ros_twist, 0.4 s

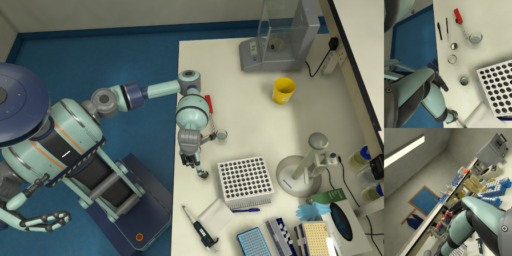R 365 -57 1455, 14 98 -13, 99 -14 -2, 96, tips 15 -12 123, 21 106 124, 4 106 125, -13 107 122. L 456 317 1082, 55 -26 -80, 78 -19 60, 34, tips 15 -13 124, 15 -81 125, 6 -44 74, -10 -40 66. Camera 760 98 2094, -39 29 -88, 70 71 -7

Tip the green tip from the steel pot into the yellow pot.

right_twist: {linear: {x: 0.000, y: 0.000, z: 0.000}, angular: {x: 0.00, y: 0.00, z: 0.00}}
right_gripper: {position: 0.096}
right_thumb: {thumb_x: 0.000, thumb_y: 0.000, thumb_z: 0.000}
right_index: {index_x: 0.000, index_y: 0.000, index_z: 0.000}
right_middle: {middle_x: 0.000, middle_y: 0.000, middle_z: 0.000}
right_ring: {ring_x: 0.000, ring_y: 0.000, ring_z: 0.000}
left_twist: {linear: {x: -0.026, y: -0.142, z: -0.077}, angular: {x: 0.79, y: 0.55, z: 0.00}}
left_gripper: {position: 0.034}
left_thumb: {thumb_x: 0.000, thumb_y: 0.000, thumb_z: 0.000}
left_index: {index_x: 0.000, index_y: 0.000, index_z: 0.000}
left_middle: {middle_x: 0.000, middle_y: 0.000, middle_z: 0.000}
left_ring: {ring_x: 0.000, ring_y: 0.000, ring_z: 0.000}
